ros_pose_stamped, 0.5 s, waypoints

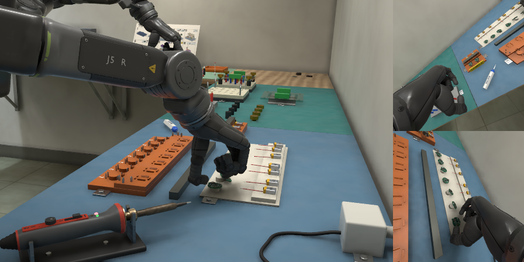R 606 -30 796, 0 0 -100, 66 75 0, 19, tips 17 22 106, 17 70 107, 6 43 74, -10 40 66, -21 39 59. L 359 459 940, 0 0 -100, -100 0 0, 18, tips 17 -22 106, 17 -66 107, 6 -44 73, -10 -40 65, -21 -39 59. Base. Camera 726 -719 1066, -22 94 -25, 97 23 3
right_pose: {position: {x: 0.6057, y: -0.0303, z: 0.7958}, orientation: {x: 0.351, y: 0.936, z: 0.000, w: 0.002}}
right_gripper: {position: 0.0192}
right_thumb: {thumb_x: 0.0170, thumb_y: 0.0224, thumb_z: 0.1064}
right_index: {index_x: 0.0171, index_y: 0.0697, index_z: 0.1074}
right_middle: {middle_x: 0.0061, middle_y: 0.0435, middle_z: 0.0742}
right_ring: {ring_x: -0.0099, ring_y: 0.0403, ring_z: 0.0656}
right_little: {little_x: -0.0213, little_y: 0.0388, little_z: 0.0590}
left_pose: {position: {x: 0.3591, y: 0.4595, z: 0.9401}, orientation: {x: 0.707, y: -0.707, z: 0.000, w: 0.001}}
left_gripper: {position: 0.0177}
left_thumb: {thumb_x: 0.0169, thumb_y: -0.0221, thumb_z: 0.1065}
left_index: {index_x: 0.0174, index_y: -0.0662, index_z: 0.1071}
left_middle: {middle_x: 0.0062, middle_y: -0.0436, middle_z: 0.0731}
left_ring: {ring_x: -0.0101, ring_y: -0.0400, ring_z: 0.0651}
left_little: {little_x: -0.0212, little_y: -0.0391, little_z: 0.0586}
base: {forward: 0.0000, left: 0.0000, turn_left: 0.000}

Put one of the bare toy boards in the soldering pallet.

right_pose: {position: {x: 0.6050, y: -0.0299, z: 0.7956}, orientation: {x: 0.352, y: 0.936, z: 0.002, w: 0.002}}
right_gripper: {position: 0.0187}
right_thumb: {thumb_x: 0.0172, thumb_y: 0.0230, thumb_z: 0.1064}
right_index: {index_x: 0.0170, index_y: 0.0700, index_z: 0.1076}
right_middle: {middle_x: 0.0064, middle_y: 0.0434, middle_z: 0.0750}
right_ring: {ring_x: -0.0104, ring_y: 0.0397, ring_z: 0.0660}
right_little: {little_x: -0.0212, little_y: 0.0388, little_z: 0.0594}
left_pose: {position: {x: 0.3589, y: 0.4588, z: 0.9405}, orientation: {x: 0.707, y: -0.707, z: -0.001, w: 0.000}}
left_gripper: {position: 0.0143}
left_thumb: {thumb_x: 0.0173, thumb_y: -0.0263, thumb_z: 0.1059}
left_index: {index_x: 0.0172, index_y: -0.0673, index_z: 0.1078}
left_middle: {middle_x: 0.0062, middle_y: -0.0432, middle_z: 0.0742}
left_ring: {ring_x: -0.0098, ring_y: -0.0402, ring_z: 0.0659}
left_little: {little_x: -0.0214, little_y: -0.0384, little_z: 0.0604}
base: {forward: 0.0000, left: 0.0001, turn_left: 0.000}
